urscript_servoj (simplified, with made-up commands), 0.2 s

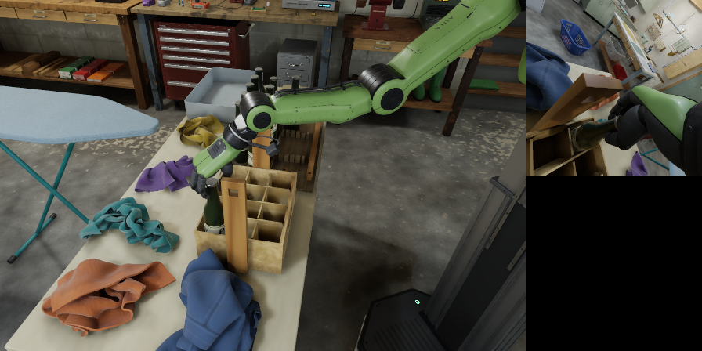R joints 46 4 47 -53 -18, 726 -219 227, 5 -24 -97, 98 20 0, 21, tips 15 29 124, 24 65 126, 7 64 125, -11 43 56. Torso joints 931. Base. Camera 815 434 773, -25 -75 -61, -95 31 1
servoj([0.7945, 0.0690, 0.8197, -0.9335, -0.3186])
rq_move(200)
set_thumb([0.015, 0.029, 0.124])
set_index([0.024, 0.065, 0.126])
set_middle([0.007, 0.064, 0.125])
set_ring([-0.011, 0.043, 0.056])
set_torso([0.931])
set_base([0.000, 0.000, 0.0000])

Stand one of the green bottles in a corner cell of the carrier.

servoj([0.7942, 0.0667, 0.7898, -0.9007, -0.3189])
rq_move(240)
set_thumb([0.018, 0.058, 0.113])
set_index([0.022, 0.050, 0.121])
set_middle([0.006, 0.050, 0.119])
